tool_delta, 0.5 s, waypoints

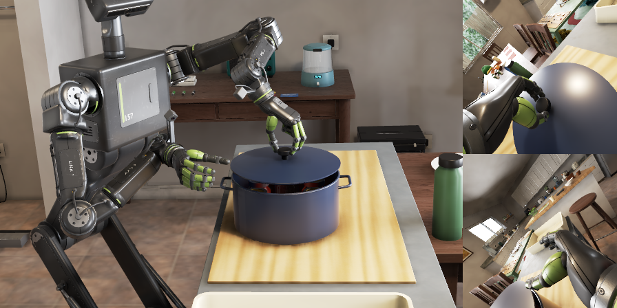R -66 606 1652, 93 11 -34, -34 -5 -94, 86, tips 15 -4 124, 21 97 125, 4 97 125, -12 98 121, -28 96 106. L 110 610 1780, 0 100 1, -93 0 36, 29, tips 15 -25 124, 24 -69 125, 6 -69 125, -10 -43 56, -22 -42 51. Base. Camera 1634, -2 33 94, 100 5 0

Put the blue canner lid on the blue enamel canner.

R500499500500500500500t500499500i500501500m500500500r500501500l500500500 L497501509501501500485t502475492i498513496m500511496r500500500l501500501 B500500500
